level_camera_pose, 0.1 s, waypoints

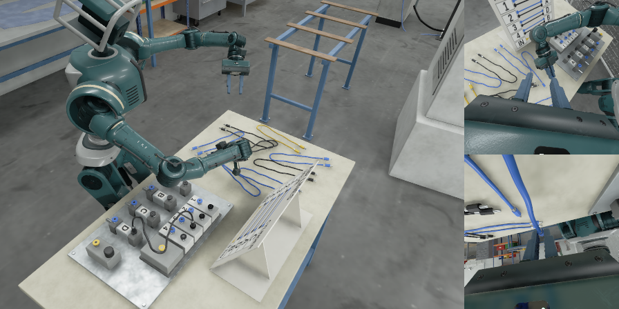R -24 965 1084, -56 64 52, -67 2 -74, 11. L 56 721 1205, 1 68 -73, -100 -1 -2, 36. Base. Camera 1038, 4 66 75, 100 -6 0
R494741521444564552433502426011 L514680551501568427400499498036 B500500500

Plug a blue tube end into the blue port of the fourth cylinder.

R494714518443564551434502425000 L518691548495567426400499505036
